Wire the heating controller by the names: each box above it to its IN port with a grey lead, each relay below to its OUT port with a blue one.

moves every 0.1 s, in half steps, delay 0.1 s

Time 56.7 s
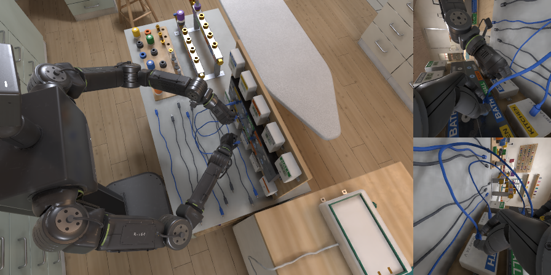C566 R532748348569568523469500595002t513529604i514550605m506538552r491536547l482535543e473701254 L527722364569569524468500595003t512473605i513453606m506462553r492464547l482464543e421698401

R502498500 L502498500
R510498502 L508498500
R514500503 L512498499
R514500503 L512498501
R512498503 L512498503
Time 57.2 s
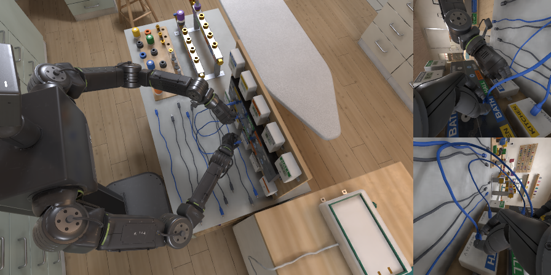C566 R533748348569568523469500595002t513529604i513550605m506538552r491536547l482535543e474701255 L528722364569569524468500595003t511473605i514453606m506462553r492464547l482464543e422698400

R510498504 L510498504
R508498504 L510498504
R510498502t500510497 L510498504t501487496
R510498502t500512496i502489496 L510498504t501485495i502513495
R510498500t500514495i503486495 L508500504t501483494i503516494
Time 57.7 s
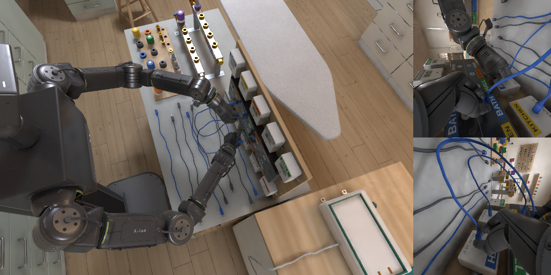C566 R536749349569568523469500595002t514530604i513550605m506538552r491536547l482535543e475699257 L530722365569569524468500595003t512473605i514453606m506462553r492464547l482464543e424697399

Rt500516494i503484494 Lt501481493i503518492
Rt500518493i502483493 Lt501479492i502519491
Rt500520492i502481492 Lt501478491i499521490
Lt502478491i502521490
Lt503478491
